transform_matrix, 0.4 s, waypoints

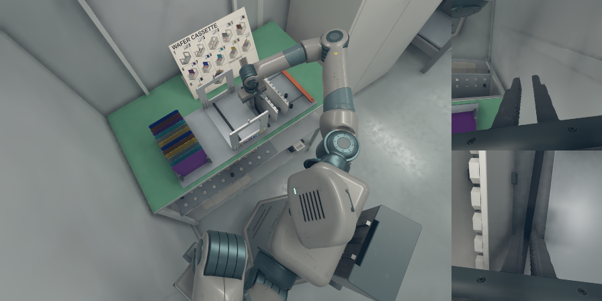R 488 -430 883, -5 -9 -99, 49 87 -11, 11. L 248 286 1304, 24 37 -90, 6 92 39, 20. Base. Camera 147 148 1948, 29 -25 -92, -83 -54 -12
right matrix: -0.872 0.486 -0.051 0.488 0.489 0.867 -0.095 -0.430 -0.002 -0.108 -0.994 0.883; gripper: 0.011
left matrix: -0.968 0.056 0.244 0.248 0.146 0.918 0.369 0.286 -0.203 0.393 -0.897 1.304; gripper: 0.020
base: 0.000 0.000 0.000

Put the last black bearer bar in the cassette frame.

right matrix: -0.961 0.276 -0.024 0.481 0.277 0.959 -0.055 -0.446 0.008 -0.059 -0.998 1.037; gripper: 0.000
left matrix: -0.968 0.056 0.245 0.248 0.146 0.919 0.367 0.286 -0.204 0.391 -0.897 1.304
